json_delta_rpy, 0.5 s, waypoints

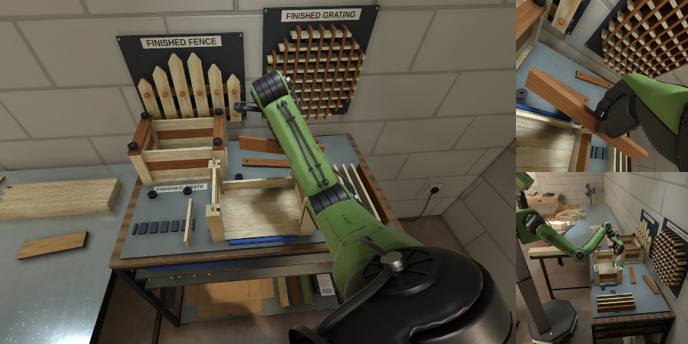R 542 -428 1102, -21 -5 -98, 66 -75 -11, 5, tips 15 38 124, 23 57 125, 6 58 125, -10 42 56. Base. Head -35 47. Camera 115 -46 1575, 56 -39 -73, -58 -82 0

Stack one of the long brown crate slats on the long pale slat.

{"arm": {"position": {"x": 40.5, "y": 50.3, "z": -10.1}, "rotation": {"roll": -3.1, "pitch": -4.8, "yaw": 17.7}, "grip": 0.00, "thumb": {"thumb_x": 2.2, "thumb_y": 12.1, "thumb_z": -4.4}, "index": {"index_x": -1.2, "index_y": -7.2, "index_z": -2.6}, "middle": {"middle_x": -0.2, "middle_y": -6.1, "middle_z": -2.7}, "ring": {"ring_x": 0.0, "ring_y": 0.0, "ring_z": -0.1}}, "base": {"forward": -0.1, "left": 0.0, "turn_left": 0.0}}
